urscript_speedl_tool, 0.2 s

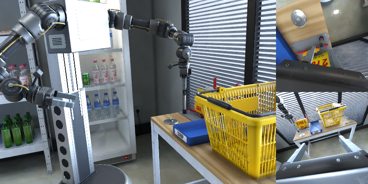R -269 232 875, 94 30 18, 19 -2 -98, 110. L 267 335 1433, 0 100 0, 22 0 98, 44. Base. Camera 505, -1 24 97, 100 6 0

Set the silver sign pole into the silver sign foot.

speedl(in_tool([0.000, 0.000, 0.000, 0.00, 0.00, 0.00]), a=5) # right
rq_move(0) # right
speedl(in_tool([0.000, 0.000, 0.148, 0.00, 0.00, 0.00]), a=5) # left
rq_move(153) # left
set_base([0.000, 0.000, 0.00])
